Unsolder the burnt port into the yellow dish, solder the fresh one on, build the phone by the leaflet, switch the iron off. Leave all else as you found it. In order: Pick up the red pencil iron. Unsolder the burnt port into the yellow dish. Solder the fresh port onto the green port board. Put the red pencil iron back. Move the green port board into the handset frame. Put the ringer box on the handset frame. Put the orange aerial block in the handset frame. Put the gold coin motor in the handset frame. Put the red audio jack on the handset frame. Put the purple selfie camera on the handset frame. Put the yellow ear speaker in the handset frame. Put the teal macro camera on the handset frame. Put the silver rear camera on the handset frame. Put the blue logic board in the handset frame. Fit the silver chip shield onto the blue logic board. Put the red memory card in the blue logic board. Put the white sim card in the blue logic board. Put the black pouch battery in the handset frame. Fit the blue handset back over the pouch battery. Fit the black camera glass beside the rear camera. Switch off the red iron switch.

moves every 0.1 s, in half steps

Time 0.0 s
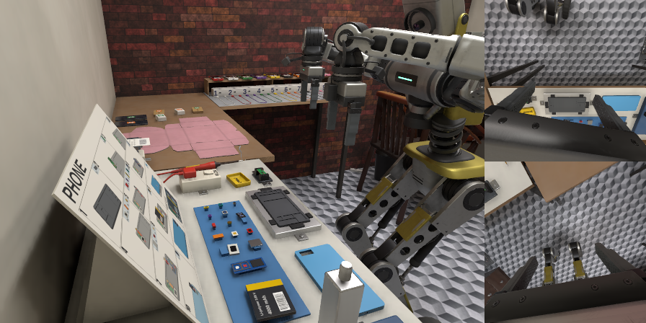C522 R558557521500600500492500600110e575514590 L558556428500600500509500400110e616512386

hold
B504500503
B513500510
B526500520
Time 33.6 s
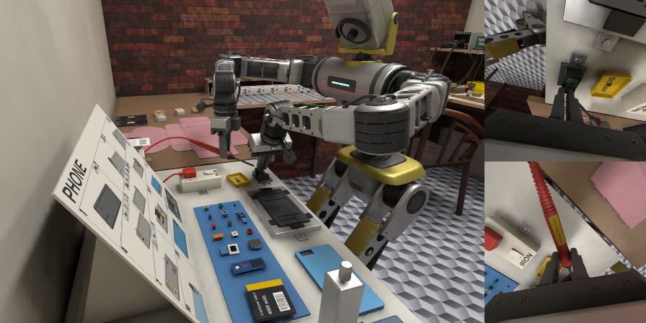C522 R487587473499600500528500596022e489527545 L515593466484587547405499469005e559535378

R499498502
R498496506
R493490518
R489488525
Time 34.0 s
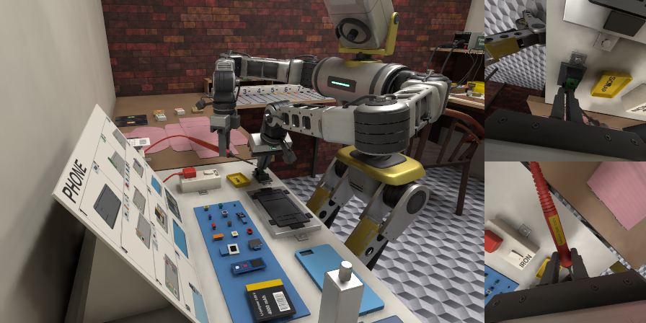C522 R486586475499600500529500596022e489527547 L515593466484587547405499469005e559535378

R493492518
R498498506
hold
hold
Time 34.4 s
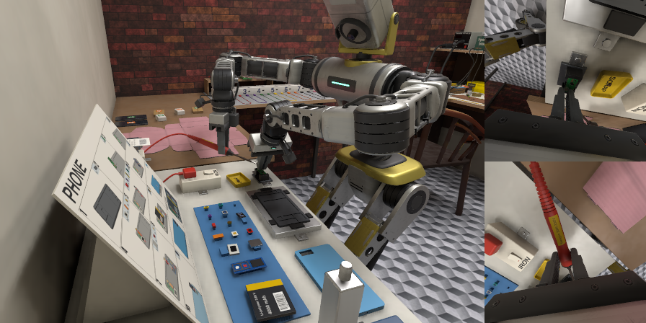C522 R486585477499600500529500596022e489527549 L515593466484587547405499469005e559535378

hold
hold
hold
hold
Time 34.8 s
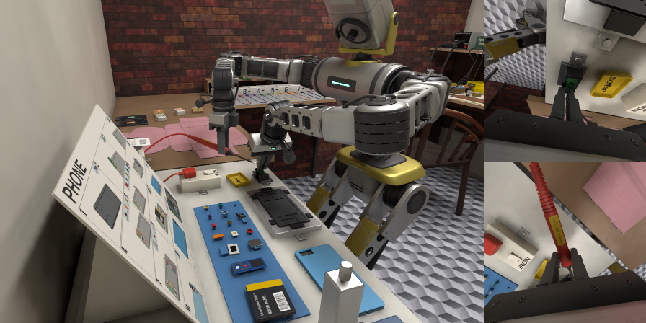C522 R486585477499600500529500596022e489527549 L515593466484587547405499469005e559535378

hold
hold
hold
L500500500
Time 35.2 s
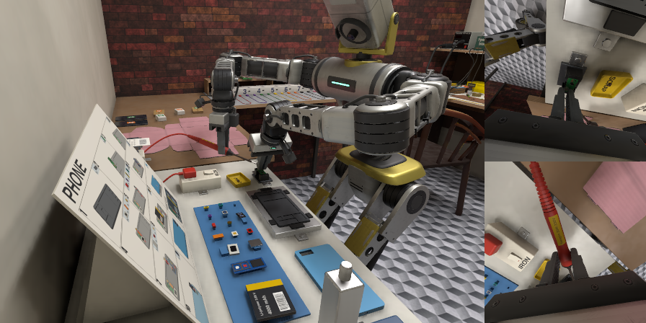C522 R486585477499600500529500596022e489527549 L515593466484587547405499469005e559535378

L500498500
hold
hold
hold
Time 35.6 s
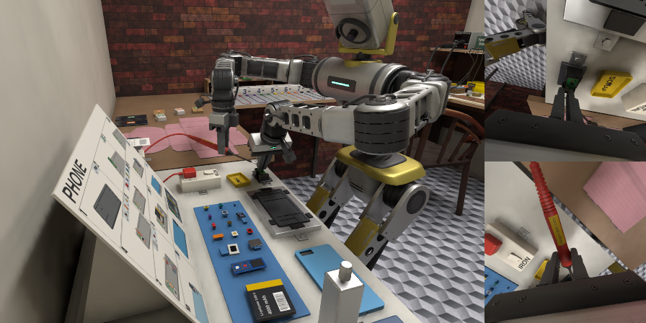C522 R486585477499600500529500596022e489527549 L515593466484587547405499469005e559535378

hold
hold
hold
L500502500
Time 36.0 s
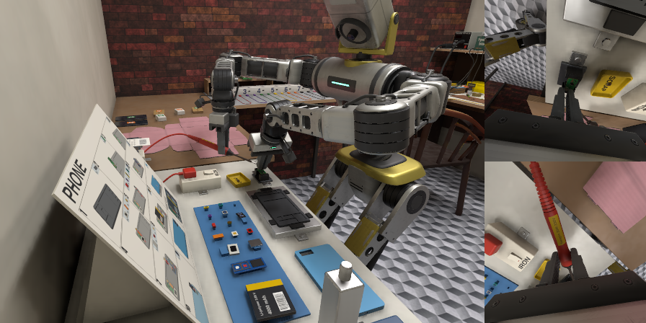C522 R486585477499600500529500596022e489527549 L515593466484587547405499469005e559535378

hold
L500502500
L500502500500500500510
L500502500500500500509
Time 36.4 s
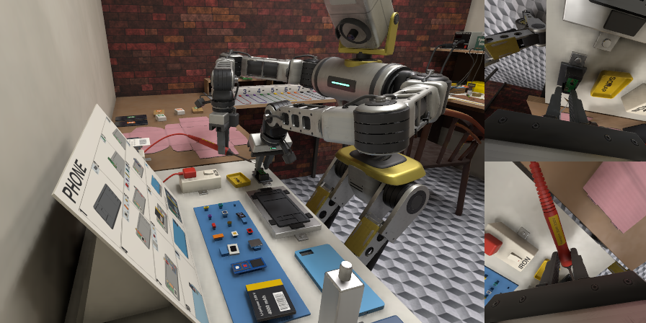C522 R486585477499600500529500596022e489527549 L515593466484587547405499469015e559536378

hold
hold
hold
hold
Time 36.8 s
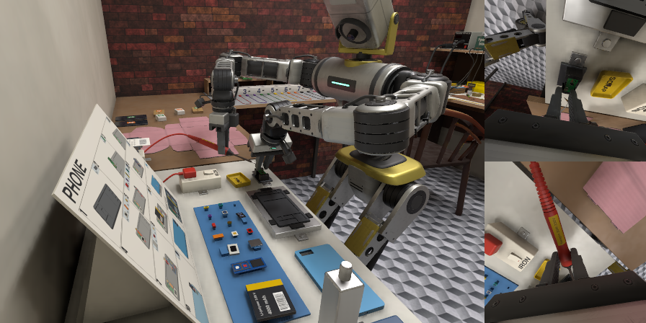C522 R486585477499600500529500596022e489527549 L515593466484587547405499469014e559536378

R496496499500494497500 L500494500
R492492501498486493500 L500488500
R486492501497476485500 L497480500
R479496503497466479500 L497478500497500500500
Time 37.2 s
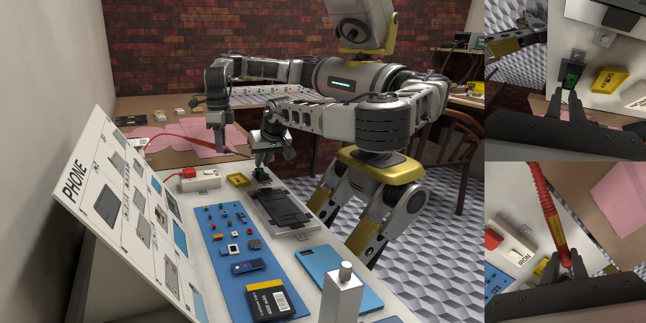C522 R484584477505600499519500598022e489527549 L515591466484587547405499469014e559534378

R473508504498456475500e500506497 L498486496481500494500e477464520
R471520504501450472500e495516475 L499496492464500487510e455446546
R472528505503450471500 L500500487452500483500
R476532506504454474500 L502500486447500481500
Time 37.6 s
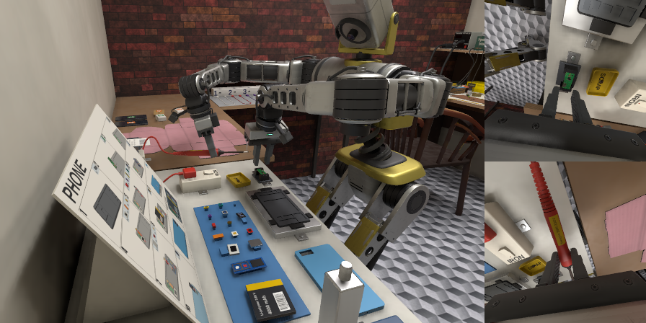C522 R478588478527596506481500598022e488531543 L514589464493597521405500469024e551525386

R482536506504468483500 L503498487449500483500
R486540504502484491500 L502498488455500485500
R493538502501494498500 L501498490467500490500
R497530500 L500498494480498493500
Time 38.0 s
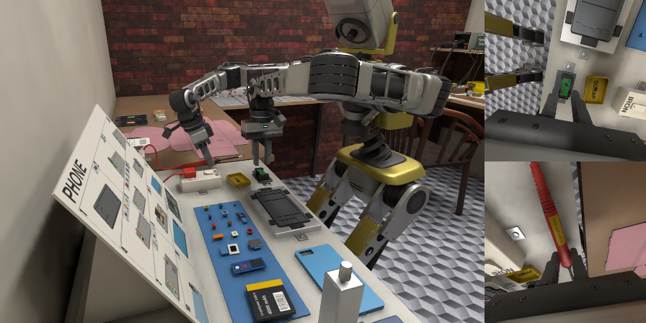C522 R475596479532594511469499595022e488536538 L515588461502600492405500469024e543518401

R500520500
R500514500 L500500500497500500500
R500508500
R500504500500500500510 L500500500
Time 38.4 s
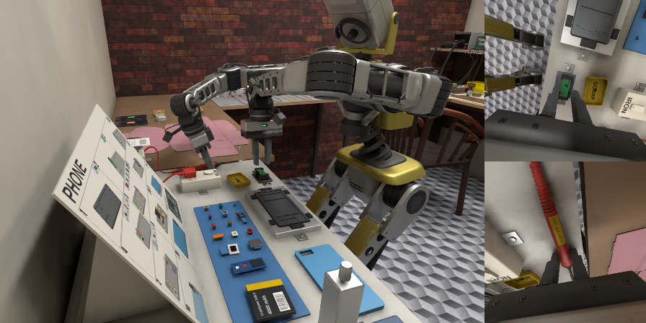C522 R475599479531594511470500595022e488537538 L515588461503599490405500469024e542518403

R500502500500500497505
hold
hold
hold
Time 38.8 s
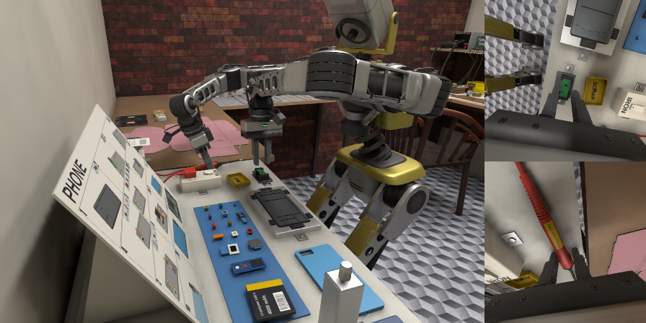C522 R475599479533594510470500595027e488538537 L515588461503599490405500469024e542518403

hold
R500500500500500500506
hold
R500498500
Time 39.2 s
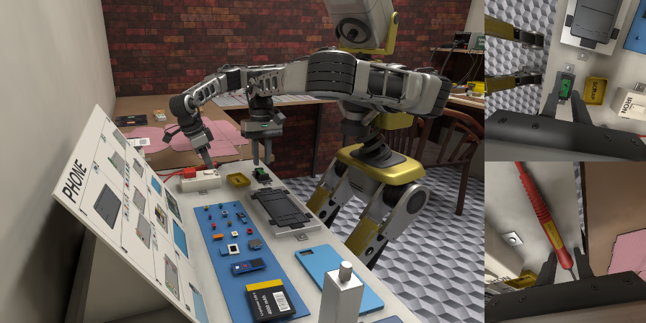C522 R475599479533594510470500595033e488538537 L515588461503599490405500469024e542518403

R500492500
R500484500
R500476500
R500466500
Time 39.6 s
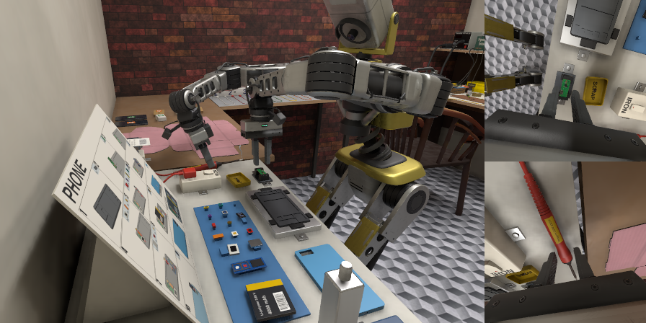C522 R475595479533594510470500595033e488536538 L515588461503599490405500469024e542518403

R500446500
R500432500
R500440500
R500460500
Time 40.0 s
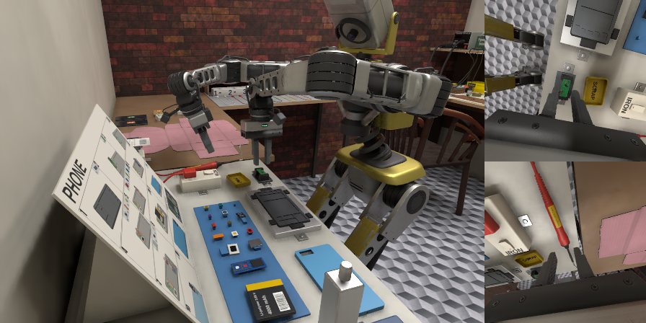C522 R475584479532594510469500595033e488531538 L515588461503599490405500469024e542518403

R500480500
hold
hold
hold
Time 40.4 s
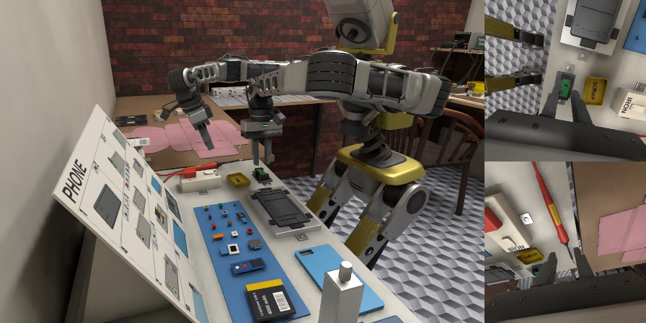C522 R475581479533594510470500595033e488530538 L515588461503599490405500469024e542518403

L500508500
L500518500
L500522500
L500518500
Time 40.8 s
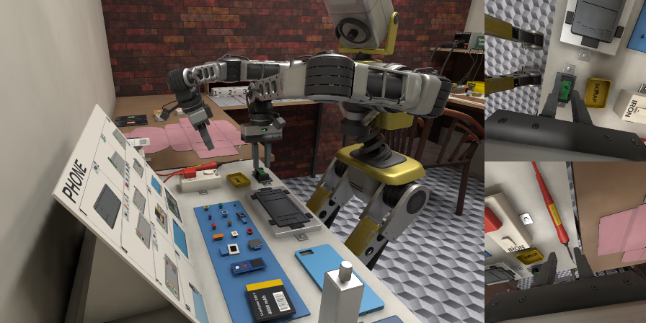C522 R475581479533594510470500595033e488530538 L515591461503599490405500469024e541519403

L500516500
L500514500
L500510500
L500506500
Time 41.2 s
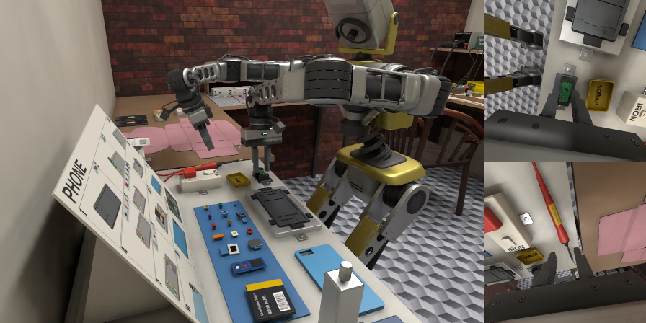C522 R475581479533594510469500595033e488530538 L515594461503599490405500469024e541521403

L500504500
hold
hold
L500500500500500500497
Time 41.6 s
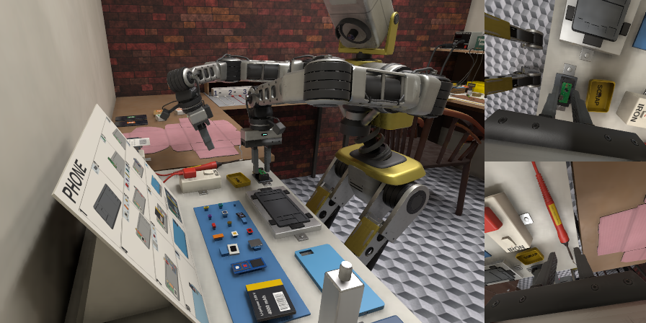C522 R475581479533594510469500595033e488530538 L515595461503599490405500469024e541521403

L500500500500500500496
hold
L500500500500500500497
hold
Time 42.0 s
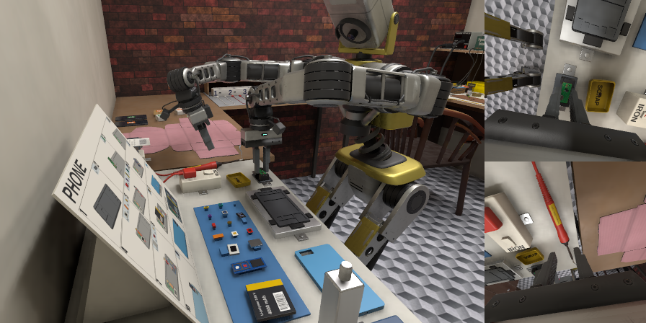C522 R475581479533594510469500595033e488530538 L515595461503599490405500469017e541521403

L500500500500500500497
hold
hold
L500500500500500500496
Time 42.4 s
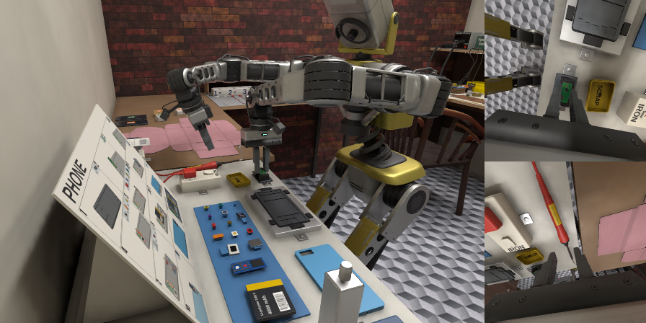C522 R475581479533594510470500595033e488530538 L515595461503599490405500469016e541521403

L500500500500500500509
hold
hold
hold
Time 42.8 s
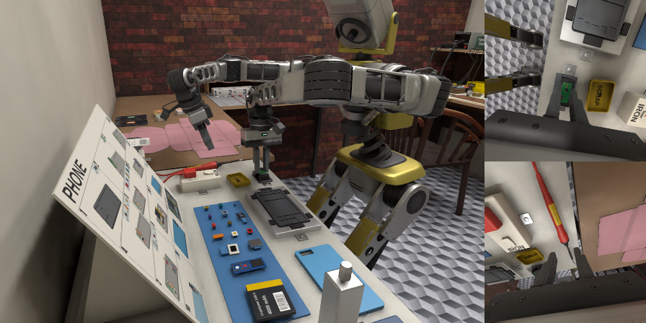C522 R475581479533594510470500595033e488530538 L515595461503599490405500469016e541521403

hold
hold
hold
hold
